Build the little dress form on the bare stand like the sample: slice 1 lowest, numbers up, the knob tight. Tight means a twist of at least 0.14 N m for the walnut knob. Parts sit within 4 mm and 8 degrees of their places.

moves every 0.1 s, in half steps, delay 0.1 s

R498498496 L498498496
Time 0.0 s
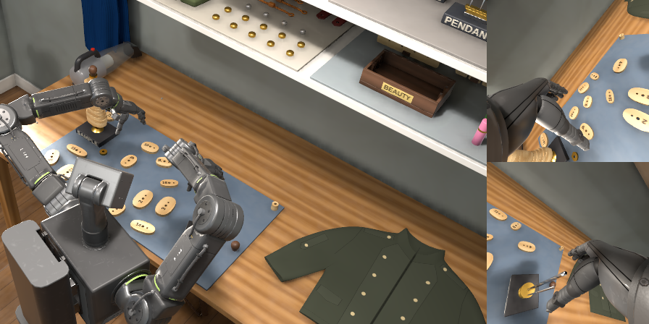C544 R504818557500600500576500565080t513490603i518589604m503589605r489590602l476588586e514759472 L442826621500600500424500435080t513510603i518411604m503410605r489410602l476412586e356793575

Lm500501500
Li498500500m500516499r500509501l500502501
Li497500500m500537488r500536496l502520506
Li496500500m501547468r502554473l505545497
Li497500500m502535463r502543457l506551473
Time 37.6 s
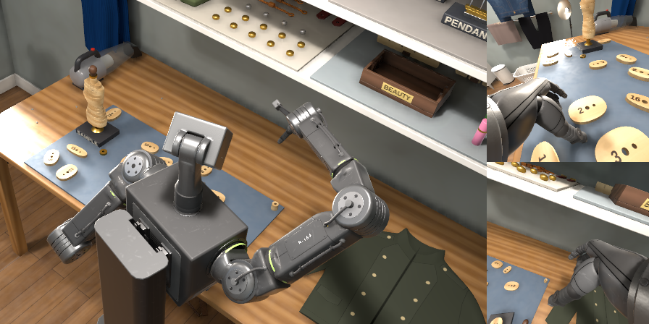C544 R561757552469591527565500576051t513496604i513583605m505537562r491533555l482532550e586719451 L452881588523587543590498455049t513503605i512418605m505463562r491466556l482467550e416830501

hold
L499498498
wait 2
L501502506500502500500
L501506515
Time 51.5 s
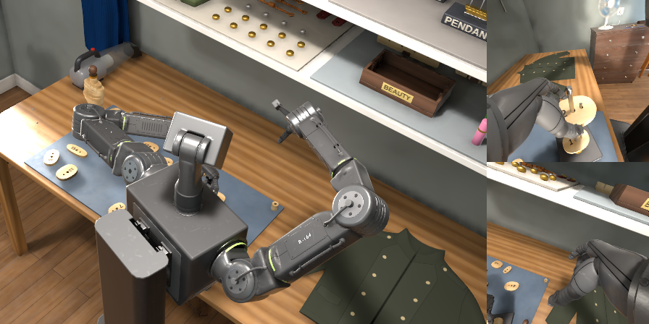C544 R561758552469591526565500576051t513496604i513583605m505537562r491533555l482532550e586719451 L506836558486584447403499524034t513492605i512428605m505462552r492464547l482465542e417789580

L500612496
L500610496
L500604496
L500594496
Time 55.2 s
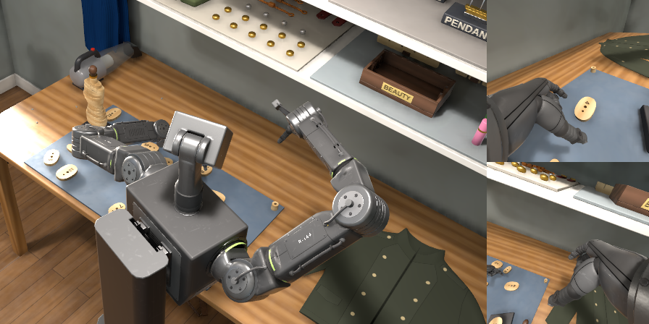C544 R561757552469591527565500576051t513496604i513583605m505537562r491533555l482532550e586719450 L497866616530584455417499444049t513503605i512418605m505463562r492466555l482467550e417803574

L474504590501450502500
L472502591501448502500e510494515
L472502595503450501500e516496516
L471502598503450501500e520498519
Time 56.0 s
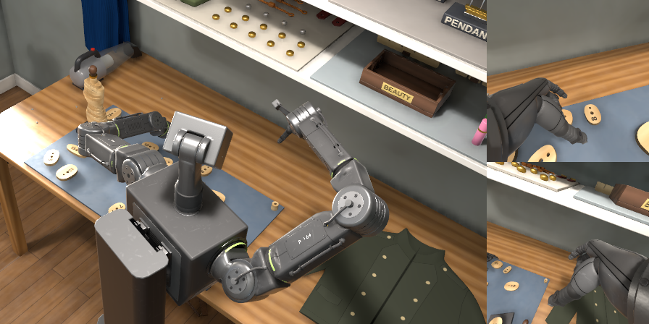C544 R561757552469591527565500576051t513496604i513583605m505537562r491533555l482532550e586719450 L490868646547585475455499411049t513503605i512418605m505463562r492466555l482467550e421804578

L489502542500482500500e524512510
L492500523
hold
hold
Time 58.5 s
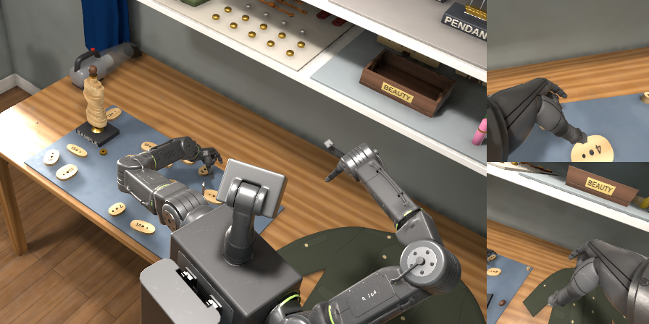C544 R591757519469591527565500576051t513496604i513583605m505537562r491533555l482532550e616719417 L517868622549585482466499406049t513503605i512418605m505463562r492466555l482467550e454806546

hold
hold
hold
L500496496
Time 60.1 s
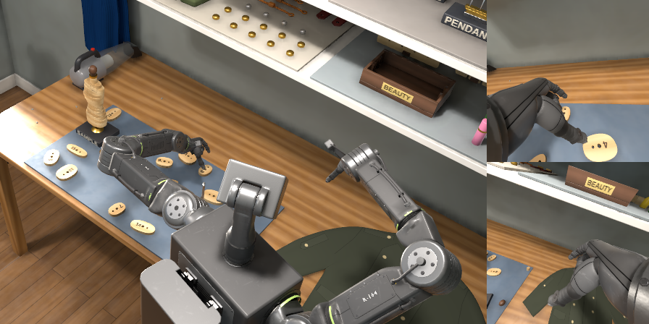C544 R591757519469591526565500576051t513496604i513583605m505537562r491533555l482532550e616719417 L506854621551585491484499401049t513503605i512418605m505463562r492466555l482467550e443786544

L435418485500464500500e447558420
L421404484501456502500e453578410
L414402481501450502500e468588413
L411408476501448502500e478576423
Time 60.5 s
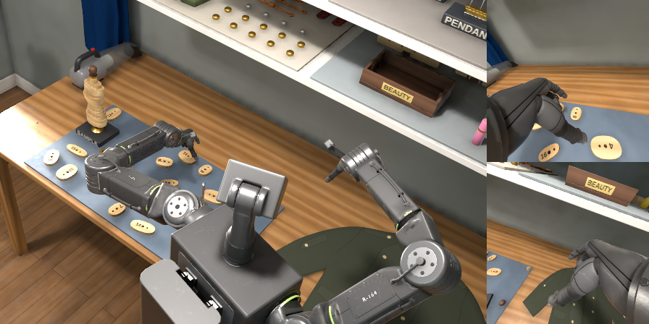C544 R591757519469591526565500576051t513496604i513583605m505537562r491533555l482532550e616719417 L496842619552585500502499400049t513503605i512418605m505463562r492466555l482467550e435793533

L412416468501448502500e487566430
L413438454500450500500e493566429
L416464439500450500500
L430504427498450501500
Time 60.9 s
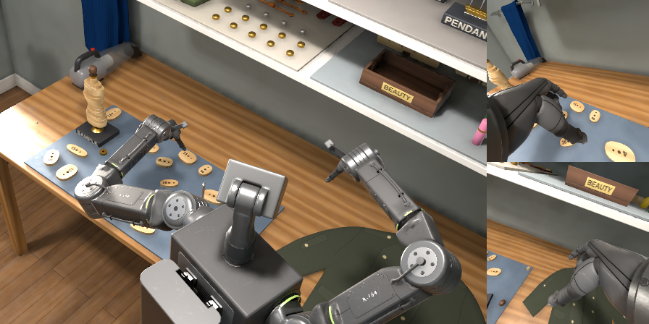C544 R591758519469591526565500576051t513496604i513583605m505537562r491533555l482532550e616719417 L482830615549586515529500404049t513503605i512418605m505463562r492466555l482467550e432804521

L449538419498450501500
L471568418498450501500
L488588420500450500500
L501602422500452500500
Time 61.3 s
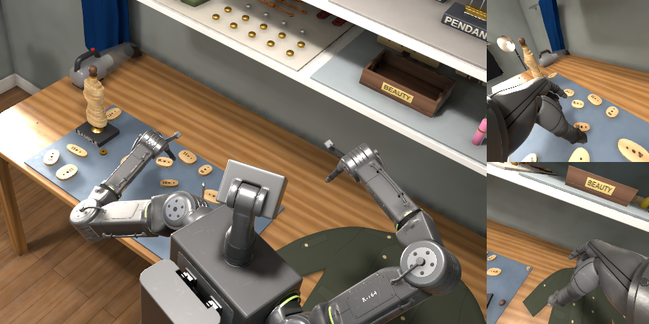C544 R591757519469591526565500576051t513496604i513583605m505537562r491533555l482532550e616719417 L473835604543586528554500416049t513503605i512418605m505463562r492466555l482467550e431814508

L507608425500452500500e539570433
L510612426498452501500e547570436
L512616425498452501500e556570435
L510618426498454501500e562568434
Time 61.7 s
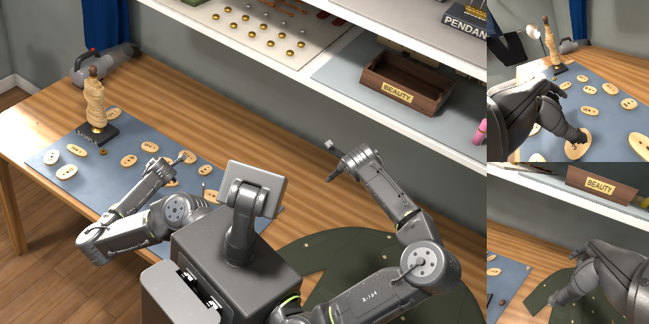C544 R591758519469591526565500576051t513496604i513583605m505537562r491533555l482532550e616719418 L473852593534586538574500433049t513503605i512418605m505463562r492466555l482467550e437825497

L509616429500458500500e565562435
L504606441500464500500e561550444
L500596454500470500500e552540458
L497576474500480500500
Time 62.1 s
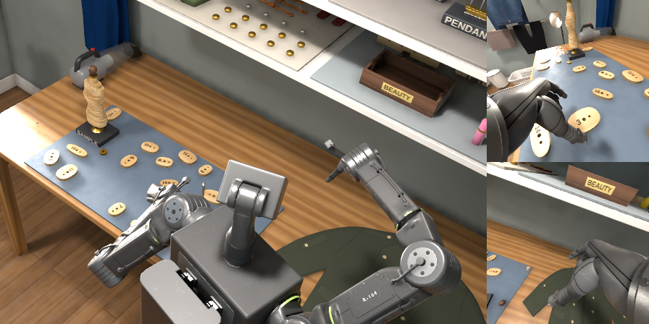C544 R591757519469591526565500576051t513496604i513583605m505537562r491533555l482532550e616719418 L474870583525586544587500451049t513503605i512418605m505463562r492466555l482467550e446835486

L492558490
L493534499
L493518499
hold
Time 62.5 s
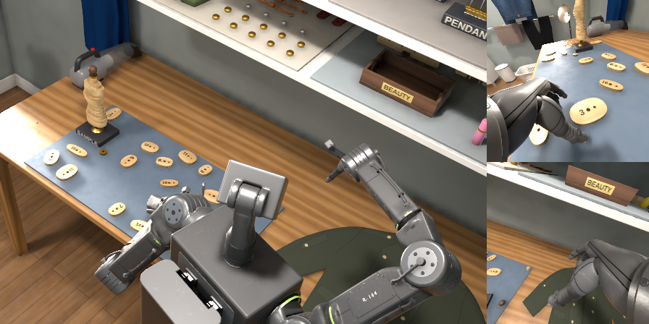C544 R591758519469591526565500576051t513496604i513583605m505537562r491533555l482532550e616719418 L473879582522586546590500457049t513503605i512418605m505463562r492466555l482467550e451838483

hold
hold
hold
L501502506
L502506517498500501500
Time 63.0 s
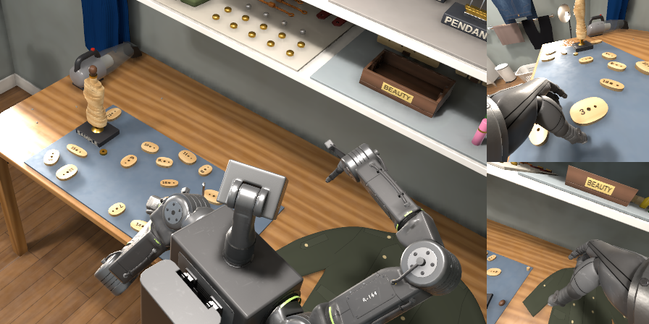C544 R591757519469591526565500576051t513496604i513583605m505537562r491533555l482532550e616719418 L473880581522586546590500457049t513503605i512418605m505463562r492466555l482467550e451838483

L504516532
L506522545
L506532549
L504536545
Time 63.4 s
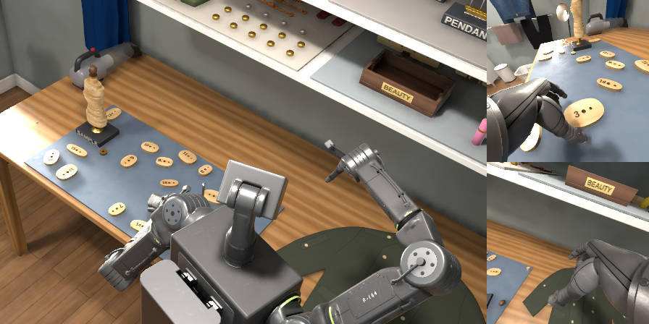C544 R591757519469591526565500576051t513496604i513583605m505537562r491533555l482532550e616719418 L474882587521587545590500457049t513503605i512418605m505463562r492466555l482467550e453839487

L504538532e516508533
L502538517
L500530504
L500522500
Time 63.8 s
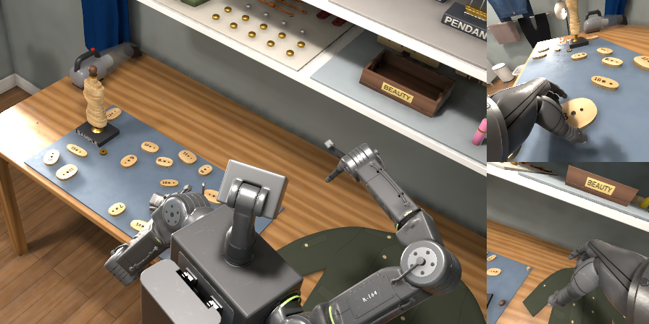C544 R591758519469591526565500576051t513496604i513583605m505537562r491533555l482532550e616719418 L474889592521587545590500457049t513503605i512418605m505463562r492466555l482467550e456841493

L499512498
hold
hold
Lt500498500i501503500
Lt500492500i501509500
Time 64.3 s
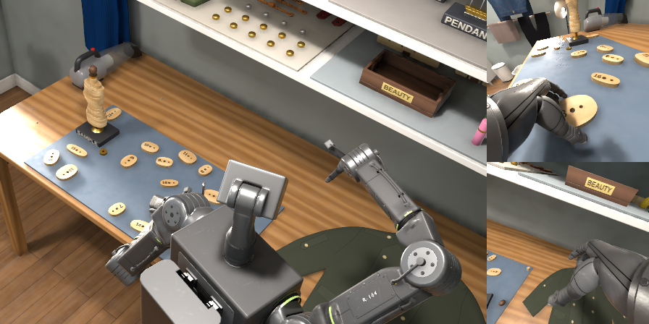C544 R591757519469591526565500576051t513496604i513583605m505537562r491533555l482532550e616719418 L474891592521587545590500457049t513503605i512419605m505463562r492466555l482467550e456842493

Lt499489500i500511500
Lt499489500i499506500
Lt499496500i500505500
Lt499496500
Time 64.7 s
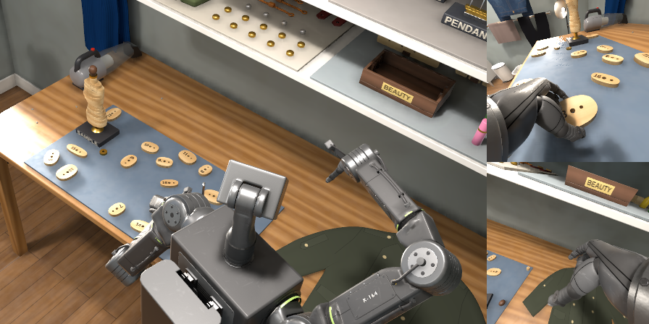C544 R591757519469591526565500576051t513496604i513583605m505537562r491533555l482532550e616719418 L474891592521587545590500457038t514496605i513427605m505463562r492466555l482467550e456842493

Lt499496500
Li500501500
Lt499497500i500505500
Lt499488500i500514500m500500498r500500498l500500499
Lt500479499i501522498m500500497l500500498
Lt501476498i502524497r500500497l501500498
Lt500476497i502524496m500500497l501500498
Lr500500498l501500498
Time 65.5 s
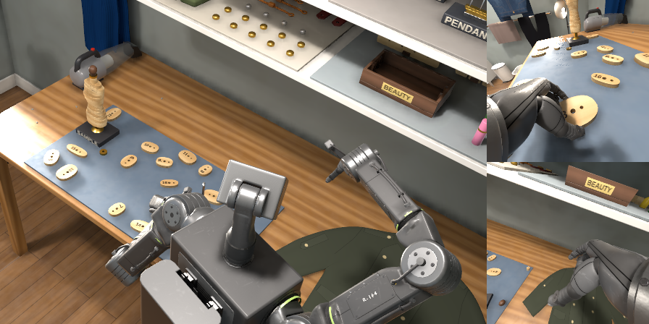C544 R591757519469591526565500576051t513496604i513583605m505537562r491533555l482532550e616719418 L474891592521587545590500457035t514495605i513430606m505463559r492466553l483467548e456842493

Lm500500497r500500498l500500498
Lr500500498l500500498
hold
Lm500500498r500500498l500500498
hold
L499500498
L499484498m500499498r499499498l500499499
L502468499500502500500
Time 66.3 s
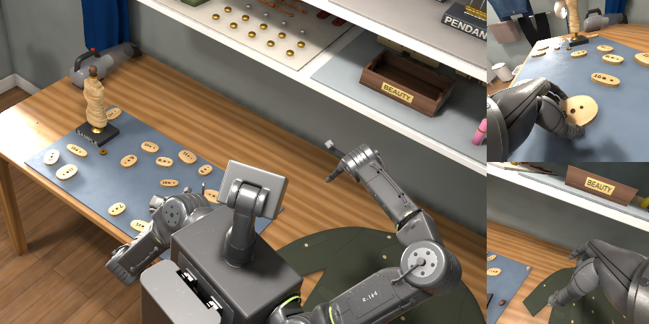C544 R591757519469591526565500576051t513496604i513583605m505537562r491533555l482532550e616719418 L474891592521587545590500457035t514494605i513429606m505463555r492466549l482467544e456842493

L508446498500512500500
L515436499500524500500e460474501
L526434497500536500500e448464506
L533438498500544500500e441456509
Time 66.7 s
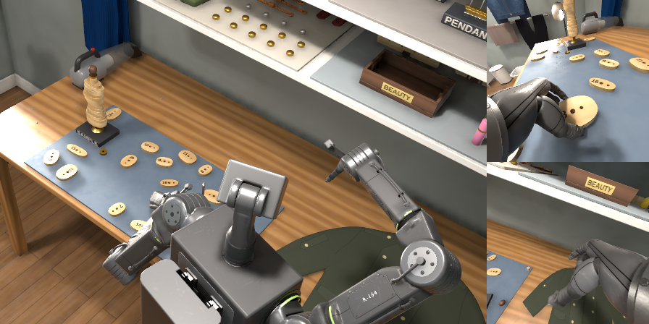C544 R591758519469591526565500576051t513496604i513583605m505537562r491533555l482532550e616719418 L475885592523587544588500453035t513494605i513430605m505462553r491465548l482466543e454840493

L538444498500550500500
L538446499500552500500
L538450499500554500500
L538452499500554500500
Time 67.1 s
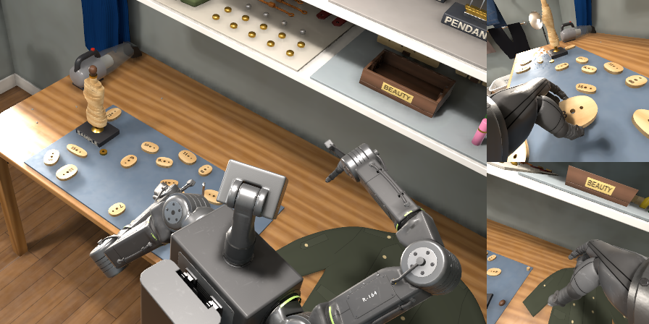C544 R591757519469591526565500576051t513496604i513583605m505537562r491533555l482532550e616719418 L481876592533587537574500433035t513494605i513430605m505462553r491465548l482466543e445833495

L539456497502554499500t502477497r500499499l500499500e444434531
L538458498502554499500e447430536
L538460498502554499500
L538462498499554498500
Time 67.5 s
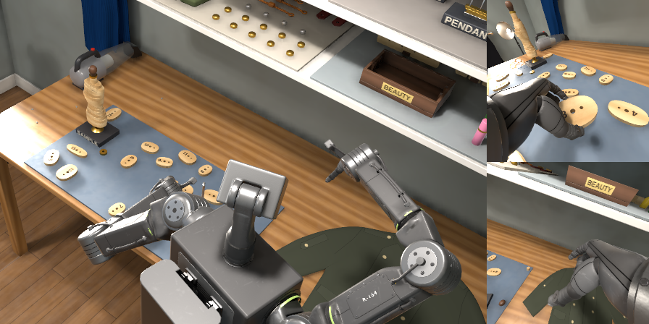C544 R591757519469591526565500576051t513496604i513583605m505537562r491533555l482532550e616719418 L487869592542587526553501415035t513494605i513430605m505462553r491465547l482466543e436824499

L538464498499554498500
L539464497499554498500e474442539
L538466495500552500500e483458532
L539466492500552500500e492470527
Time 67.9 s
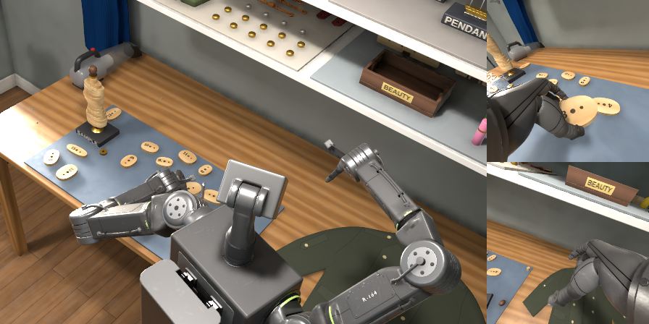C544 R591758519469591526565500576051t513496604i513583605m505537562r491533555l482532550e616719418 L493864591548587513526500403035t513494605i512430605m505462553r491464547l482465543e430813506

L538470491502552499500e495474528
L538470491502554499500e498476530
L540474490502554499500e501482531
L540474490500554500500e506492531
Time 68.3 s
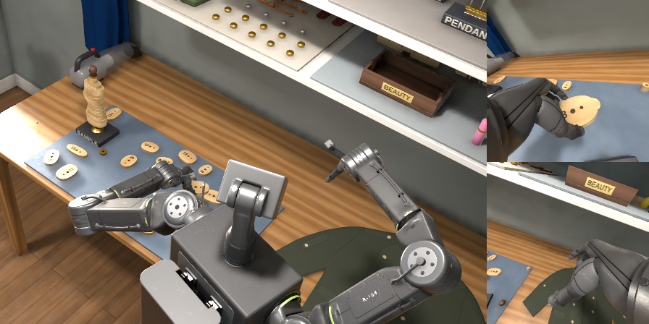C544 R591757519469591526565500576051t513496604i513583605m505537562r491533555l482532550e616719418 L499859590549587499498500400035t513494605i512430605m505462553r491464547l482465543e429809510

L541474487500552500500e514506529
L540476485500552500500e519516526
L541476484502554499500e519512531
L541478482501554497500
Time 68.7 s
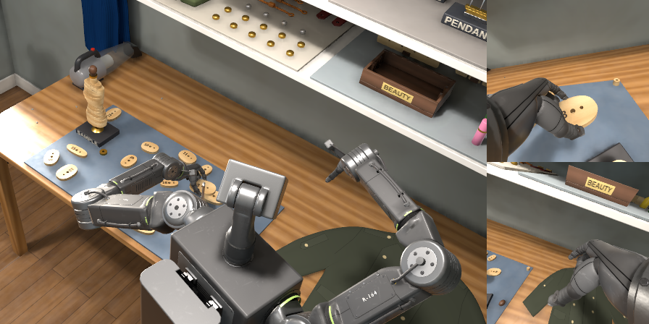C544 R591757519469591526565500576051t513496604i513583605m505537562r491533555l482532550e616719418 L505856588547587485471500404035t513494605i512430605m505462553r491464547l482465543e431809514

L541480482499554498500
L541480482500554500500
L542480481500554500500
L541482480500554500500
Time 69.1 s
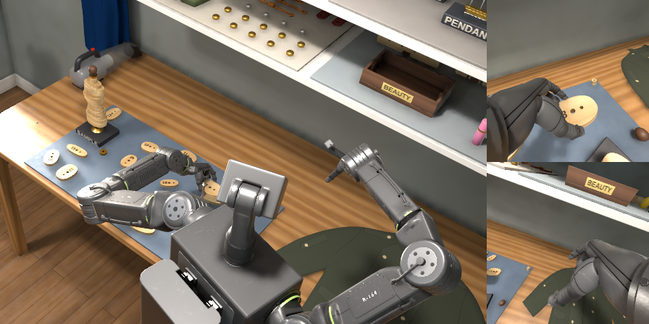C544 R591757519469591526565500576051t513496604i513583605m505537562r491533555l482532550e616719417 L511853585541587473445500417035t513494605i512430605m505462553r491464547l482465543e433808520

L541482480500552500500
L541482480500552500500
L542482477502552499500
L542484477500554500500
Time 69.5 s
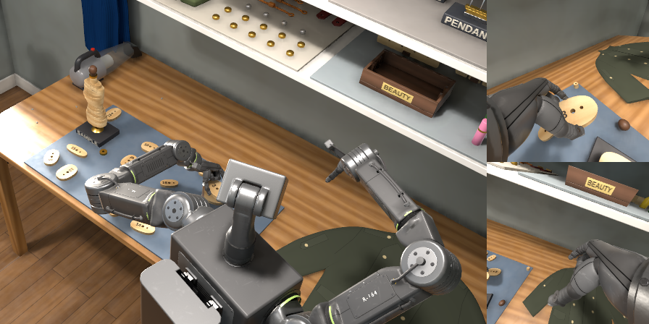C544 R591757519469591526565500576051t513496604i513583605m505537562r491533555l482532550e616719417 L518851582532587462423500436035t513494605i512430605m505462553r491464547l482465543e437807528

L544484476500554500500
L544486476500554500500e542472564
L545486473500552500500e541464562
L545486473500552500500e544464560
